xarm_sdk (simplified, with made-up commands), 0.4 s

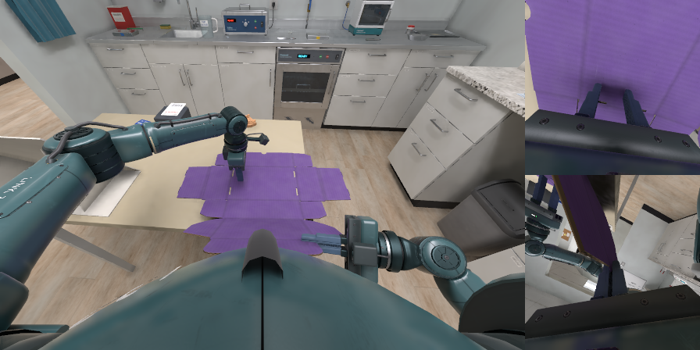R 246 -92 934, 20 96 -20, -77 2 -63, 3. L 530 76 827, 1 -1 -100, -100 1 -1, 38. Base. Head 0 49. Camera 107 0 1296, 66 0 -75, 0 -100 0
right.set_servo_cartesian([246.1, -91.9, 933.8, -107.9, 48.4, -25.2])
right.set_gripper_position(21)
left.set_servo_cartesian([530.5, 76.3, 827.3, -179.3, -0.4, -90.6])
left.set_gripper_position(296)
base.move(0.0, 0.0, 0.0)
head.move(0.0, 48.6)

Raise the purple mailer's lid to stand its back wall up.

right.set_servo_cartesian([247.1, -91.9, 933.5, -107.9, 48.8, -25.2])
right.set_gripper_position(0)
left.set_servo_cartesian([530.6, 75.4, 807.8, -179.4, -0.5, -90.5])
base.move(0.0, -0.1, 0.0)
head.move(0.1, 48.6)
